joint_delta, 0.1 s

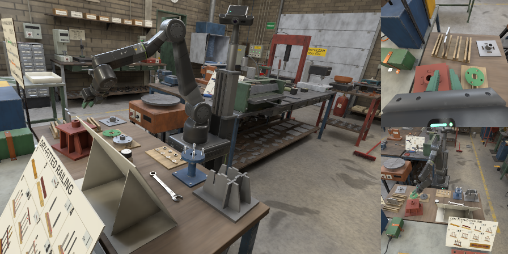R joints 14 31 78 132 -58 84, 580 -229 220, 16 -69 -71, -97 -23 1, 25. Torso joints 465. Base. Camera 911 882 548, -63 -69 -35, -76 65 9

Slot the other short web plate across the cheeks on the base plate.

R547543437505486489500
